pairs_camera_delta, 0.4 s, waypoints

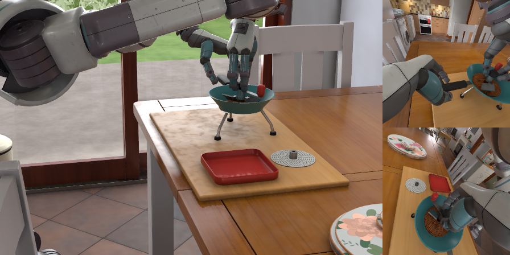R 139 -123 1734, 0 94 34, -34 32 -88, 25, tips 21 36 153, 34 81 155, 8 81 155. L 94 -149 1909, 14 95 -29, -97 7 -22, 30, tips 21 -33 153, 30 -83 155, 6 -83 154. Camera 1406, 1 -94 -34

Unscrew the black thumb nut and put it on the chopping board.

R: position x=+1 y=-2 z=-2 rotation rx=-0.2 ry=+16.8 rz=+6.0 grip=+12 thumb thumb_x=+0 thumb_y=-7 thumb_z=+0 index index_x=+0 index_y=+5 index_z=+0 middle middle_x=+1 middle_y=+6 middle_z=+0 | L: grip=-1 thumb thumb_x=+0 thumb_y=+0 thumb_z=+0 index index_x=+0 index_y=+0 index_z=+0 middle middle_x=+0 middle_y=+0 middle_z=+0
